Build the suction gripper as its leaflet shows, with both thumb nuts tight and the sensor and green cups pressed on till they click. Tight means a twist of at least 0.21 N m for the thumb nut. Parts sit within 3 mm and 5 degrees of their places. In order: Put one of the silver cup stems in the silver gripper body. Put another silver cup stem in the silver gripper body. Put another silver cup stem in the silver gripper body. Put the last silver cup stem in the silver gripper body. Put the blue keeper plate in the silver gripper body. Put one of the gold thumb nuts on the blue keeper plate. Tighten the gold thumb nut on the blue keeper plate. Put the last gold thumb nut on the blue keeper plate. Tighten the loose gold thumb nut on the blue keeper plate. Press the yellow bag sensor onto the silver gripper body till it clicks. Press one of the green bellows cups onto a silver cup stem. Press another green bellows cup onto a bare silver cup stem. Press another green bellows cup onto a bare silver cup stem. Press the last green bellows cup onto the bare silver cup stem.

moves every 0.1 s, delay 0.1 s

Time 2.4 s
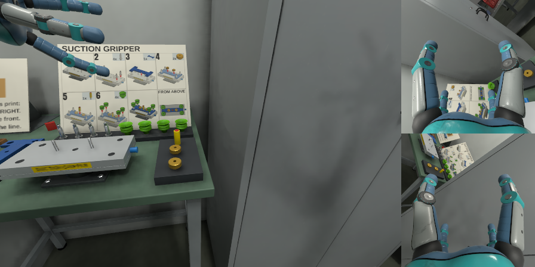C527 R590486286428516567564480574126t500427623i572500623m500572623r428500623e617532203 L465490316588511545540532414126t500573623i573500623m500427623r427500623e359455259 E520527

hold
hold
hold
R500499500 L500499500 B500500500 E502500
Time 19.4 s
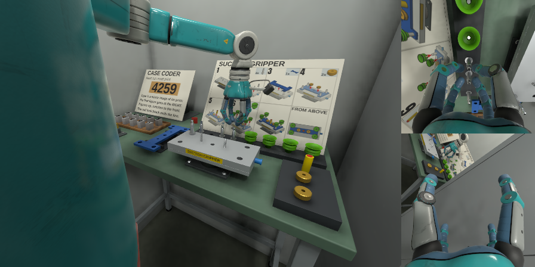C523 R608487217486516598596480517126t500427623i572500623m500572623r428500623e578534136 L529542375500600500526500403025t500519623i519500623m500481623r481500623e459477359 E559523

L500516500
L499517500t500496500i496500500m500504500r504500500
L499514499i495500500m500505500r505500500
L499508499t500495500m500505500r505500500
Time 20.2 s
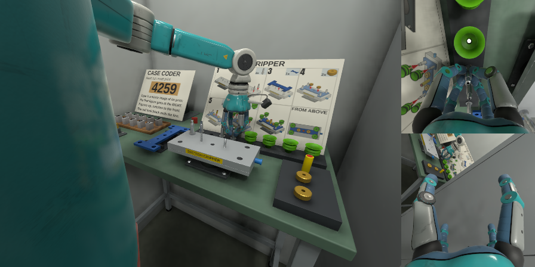C523 R608487217486516598596480517126t500427623i572500623m500572623r428500623e578534136 L529552375500600500526500403011t500512623i512500623m500488624r488500624e460481359 E559523

L499497499t500499500i498500499m500503499r503500499
L499488499t500495496i491500495m500510494r510500494
L500478497t500490493i484500490m500516489r516500489
L500470488t500487492i482500488m500519488r519500487
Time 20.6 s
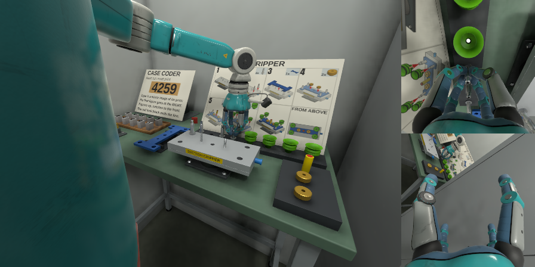C523 R608487217486516598596480517126t500427623i572500623m500572623r428500623e578534136 L529549374500600500526500403008t500511623i510500623m500489623r489500624e459479359 E559523

L500468476t500488493m500518489r518500489
L500472466
L501478460i483500490
L500485457
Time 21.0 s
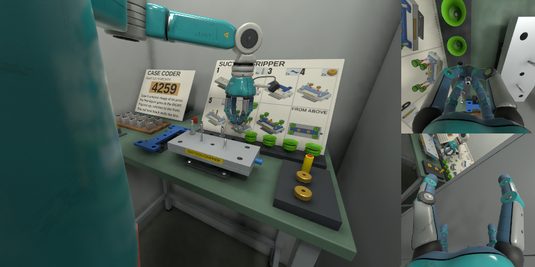C523 R608487217486516598596480517126t500427623i572500623m500572623r428500623e578534136 L530537363500600501526500403007t500510622i510500622m500490623r490500623e457473359 E559523

L500490456
L501495459
L501500466
L500504476
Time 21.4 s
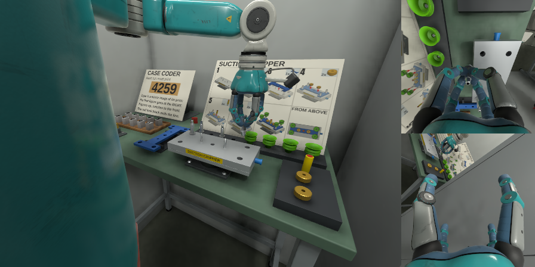C523 R608487217486516598596480517126t500427623i572500623m500572623r428500623e578534136 L530534345500600501526500403007t500510622i510500623m500490623r490500623e460473359 E559523

L500505484
L500503492
hold
hold
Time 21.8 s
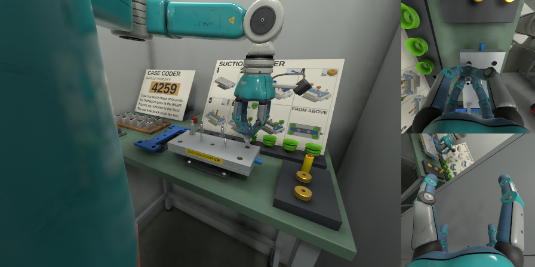C523 R608487217486516598596480517126t500427623i572500623m500572623r428500623e578534136 L531536339500600500526500403007t500510622i510500623m500490623r490500623e461475359 E559523

hold
L499500500
L500502499
L500502499
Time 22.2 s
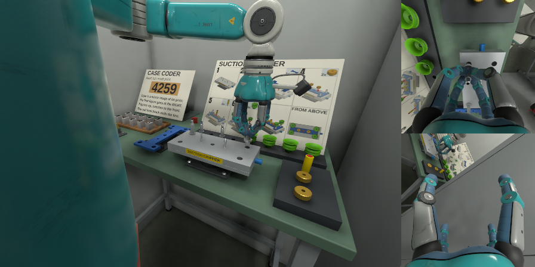C523 R608487217486516598596480517126t500427623i572500623m500572623r428500623e578534136 L530537339500600500526500403007t500510622i510500623m500490623r490500623e461475359 E559523

L500502500
L499503500
L499505500
L499505499
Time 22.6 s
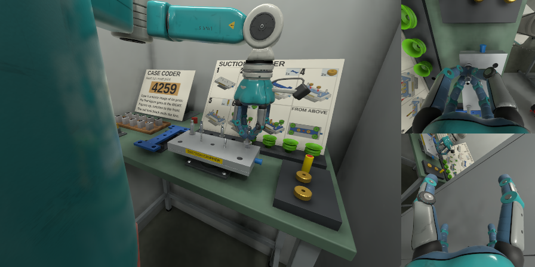C523 R608487217486516598596480517126t500427623i572500623m500572623r428500623e578534136 L531539339500600500526500403007t500510622i510500623m500490623r490500623e461476359 E559523

L500504499
L500502500
hold
hold
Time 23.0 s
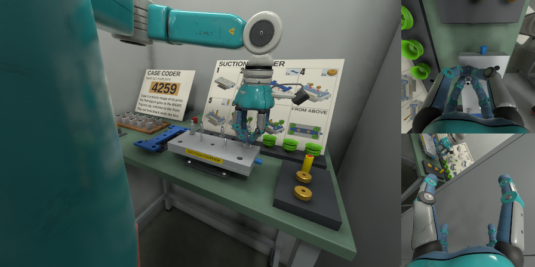C523 R608487217486516598596480517126t500427623i572500623m500572623r428500623e578534136 L531541339500600500526500403007t500510622i510500623m500490623r490500623e462477359 E559523

hold
Lt500494497i491500496m500509495r510500495
Lt500499500i499500500m500501500r501500500
Lt500502500i501500500m500499500r499500500
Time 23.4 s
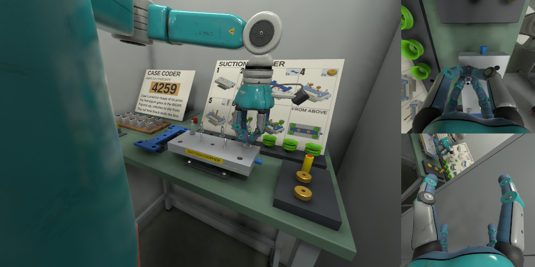C523 R608487217486516598596480517126t500427623i572500623m500572623r428500623e578534136 L531541339500600500526500403007t500510623i510500623m500490623r489500623e462477359 E559523

Lt500503500i503500500m500497500r498500500
Lt500503499i504500499m500496499r497500499
L499499500t500506500i507500500m500493500r494500500
Lr494500500
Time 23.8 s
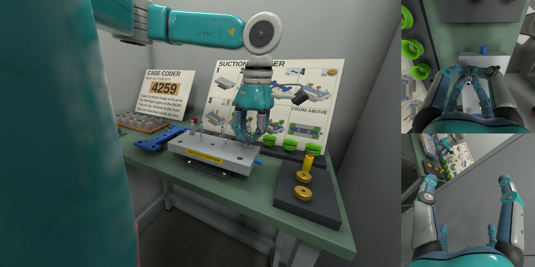C523 R608487217486516598596480517126t500427623i572500623m500572623r428500623e578534136 L531541339500600500526500403014t500514623i513500623m500487623r486500623e462477359 E559523

hold
Lr498500500
hold
L499491500
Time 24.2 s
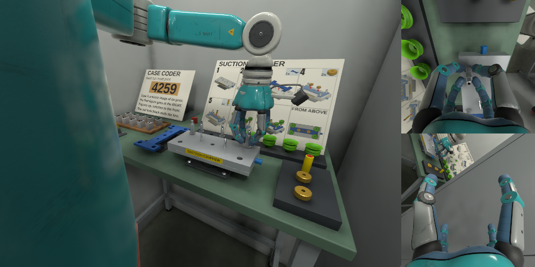C523 R608487217486516598596480517126t500427623i572500623m500572623r428500623e578534136 L531541339500600500526500403024t500518623i518500623m500481623r481500623e461477359 E559523

L499478500
L500469500
L500466500
L496474512
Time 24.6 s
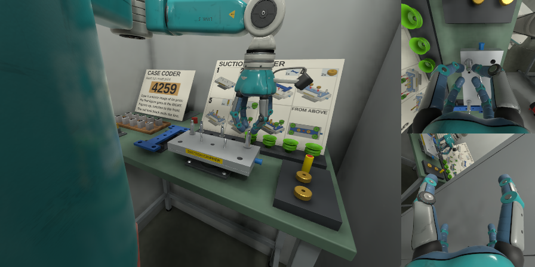C523 R608487217486516598596480517126t500427623i572500623m500572623r428500623e578534136 L531530339500600500526500403024t500518623i518500623m500481623r481500623e461472359 E559523

L491489532e484489500
L488502545e481494500
L487508548e484498499
Re501501500 L487511547
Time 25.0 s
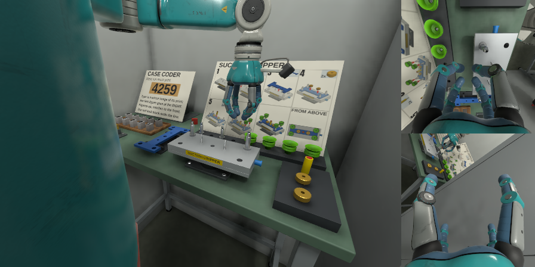C523 R608487217486516598596480517126t500427623i572500623m500572623r428500623e578534136 L526529356500600500526500403024t500518623i518500623m500481623r481500623e454469359 E559523

L488512546
R499497500 L489514543
L489519537
L492517528
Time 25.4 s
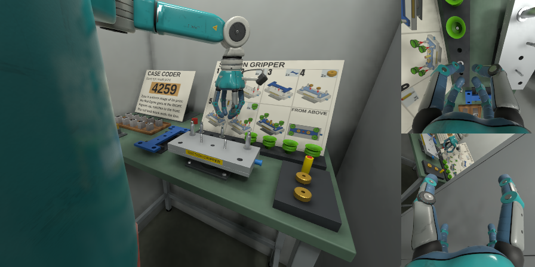C523 R608487217486516598596480517126t500427623i572500623m500572623r428500623e578534136 L521537375500600500526500403024t500518623i518500623m500481623r481500623e452471359 E559523

L496516516
L497511507
hold
hold
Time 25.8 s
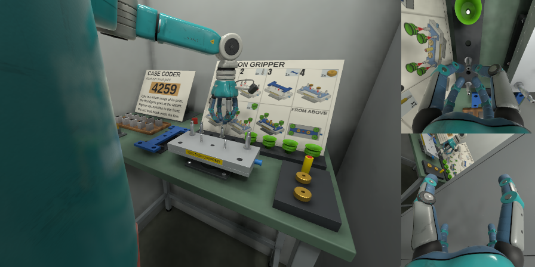C523 R608487217486516598596480517126t500427623i572500623m500572623r428500623e578534136 L520543380500600500526500403024t500518623i518500623m500481623r481500623e452474359 E559523

L500498499
hold
L500502500
L500508500
L499514499
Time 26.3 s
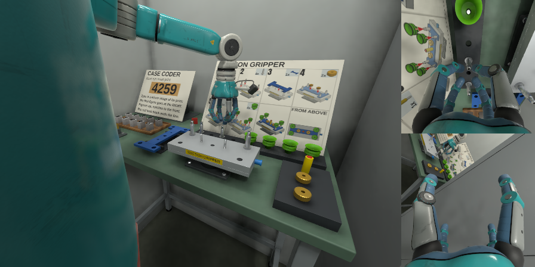C523 R608487217486516598596480517126t500427623i572500623m500572623r428500623e578534136 L520544380500600500526500403024t500518623i518500623m500481623r481500623e452475359 E559523

L499517499
L500516500t500495500i495500500m500505500r505500500
L500511500
L499505500t500495500i495500500m500505500r506500500
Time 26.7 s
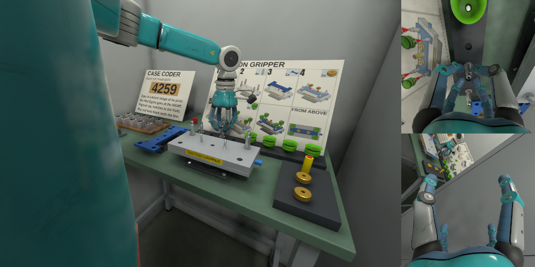C523 R608487217486516598596480517126t500427623i572500623m500572623r428500623e578534136 L520551380500600500526500403020t500516623i517500623m500483623r483500623e453478359 E559523

L499501499t500495500i495500500m500506500r506500500
Lt500495500i495500500m500505500r506500500
Lt500495500i494500500m500506500r506500500
Lt500499499i498500499m500502499r502500499
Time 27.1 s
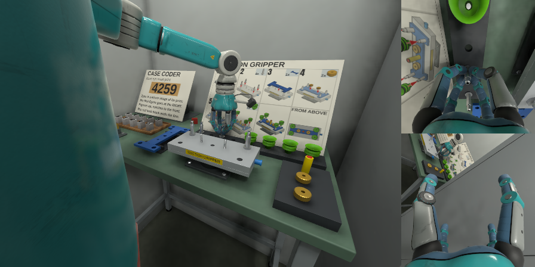C523 R608487217486516598596480517126t500427623i572500623m500572623r428500623e578534136 L520552380500600500526500403010t500511624i512500624m500488624r488500624e453478359 E559523

L499491500t500495496i492500495m500509495r509500494
L500479499t500490494i485500491m500515491r516500490
L500467490t500487493i482500489m500519488r520500488
L501460476r518500489
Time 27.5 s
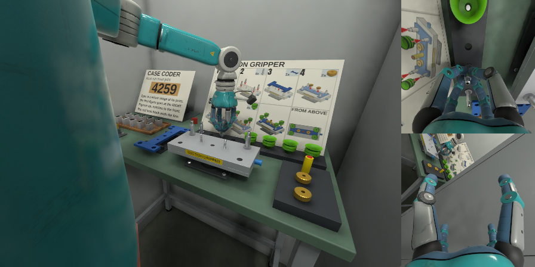C523 R608487217486516598596480517126t500427623i572500623m500572623r428500623e578534136 L520547379500600500526500403007t500510623i510500623m500489623r490500623e452475359 E559523

L501462464r518500489
L502469455
L502477450
L502483448
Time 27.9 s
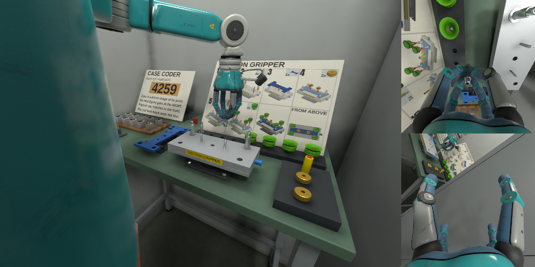C523 R608487217486516598596480517126t500427623i572500623m500572623r428500623e578534136 L521532362500600501526501403007t500509623i510500623m500490623r490500623e449469358 E559523

L502489446
L502494446
L503501449
L502509454
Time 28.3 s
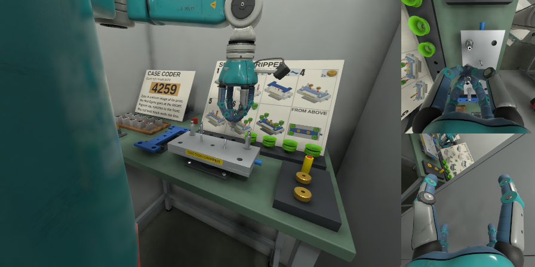C523 R608487217486516598596480517126t500427623i572500623m500572623r428500623e578534136 L522529339500600501526501403007t500509623i510500623m500490623r490500623e454469359 E559523

L501514465
L500516480
L500512491
L499505497
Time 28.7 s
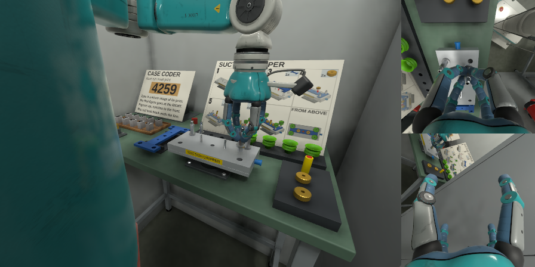C523 R608487217486516598596480517126t500427623i572500623m500572623r428500623e578534136 L523536326500600500526500403007t500509623i510500623m500490623r490500623e459474359 E559523

hold
hold
hold
L500500500
L500503500
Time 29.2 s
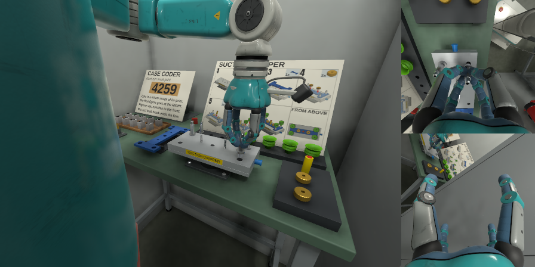C523 R608487217486516598596480517126t500427623i572500623m500572623r428500623e578534136 L523537326500600500526500403007t500509623i510500623m500490623r490500623e459475359 E559523

L500503500
L499502500
L499503500
L499505499
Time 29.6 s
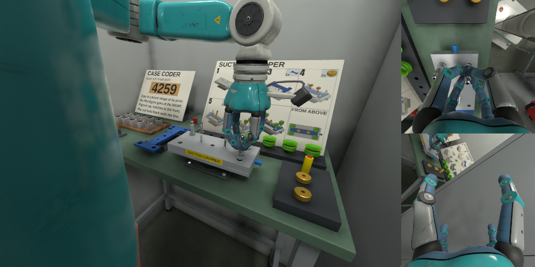C523 R608487217486516598596480517126t500427623i572500623m500572623r428500623e578534136 L523539326500600500526500403007t500509623i510500623m500490623r490500623e459476359 E559523

L500505500
L500504500
L499502500
hold
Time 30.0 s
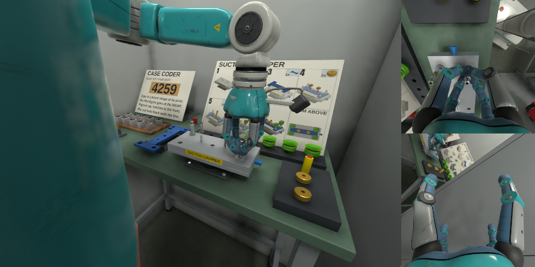C523 R608487217486516598596480517126t500427623i572500623m500572623r428500623e578534136 L523541326500600500526500403007t500510623i510500623m500490623r490500623e459477359 E559523

hold
hold
Lt500494497i491500495m500509495r509500495
Lt500499500i499500500m500501500r501500500
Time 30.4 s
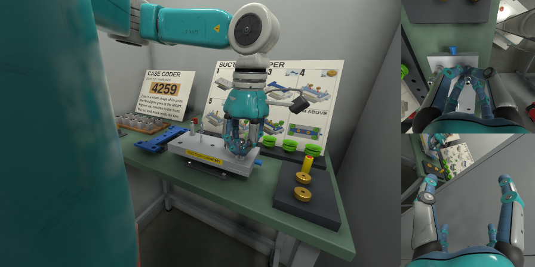C523 R608487217486516598596480517126t500427623i572500623m500572623r428500623e578534136 L523541326500600500526500403007t500510623i510500623m500490623r490500623e459477359 E559523

Lt500501500i501500500m500499500r499500500
Lt500503500i503500500m500497500r498500500
Lt500504499i504500499m500496499r497500499
L500499500t500507500i507500500m500493500r493500500
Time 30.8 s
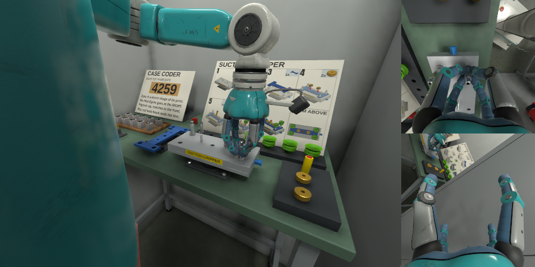C523 R608487217486516598596480517126t500427623i572500623m500572623r428500623e578534136 L523542326500600500526500403013t500513623i513500623m500487623r488500623e459477359 E559523

Lt500506500r493500500
Lr495500500
Lt500501500
hold
L499491499
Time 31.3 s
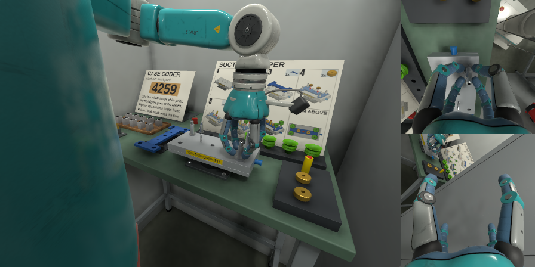C523 R608487217486516598596480517126t500427623i572500623m500572623r428500623e578534136 L523542326500600500526500403024t500519623i519500623m500481623r481500623e460477359 E559523

L499478499
L499469501
L499467503
L496474514
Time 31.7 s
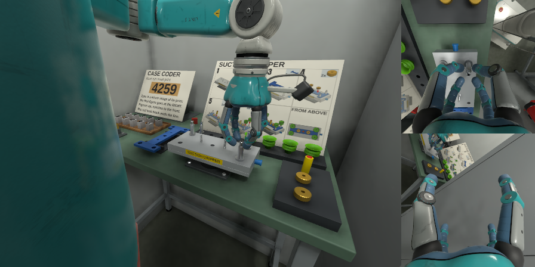C523 R608487217486516598596480517126t500427623i572500623m500572623r428500623e578534136 L523532326500600500526500403024t500519623i519500623m500481623r481500623e458472359 E559523

L489488532
L484498545
L483502549
L484504549500499500500
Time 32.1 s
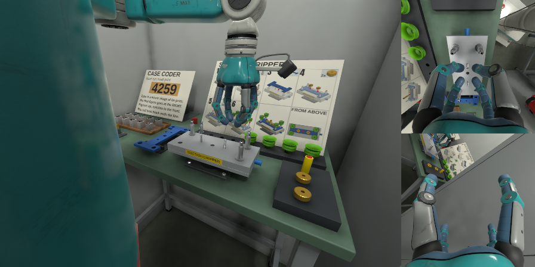C523 R608487217486516598596480518126t500427623i572500623m500572623r428500623e578534136 L518528341500600500526500403024t500519623i519500623m500481623r481500623e447467358 E559523

L484506548
L483507548
L483507548e489495497
L484509548
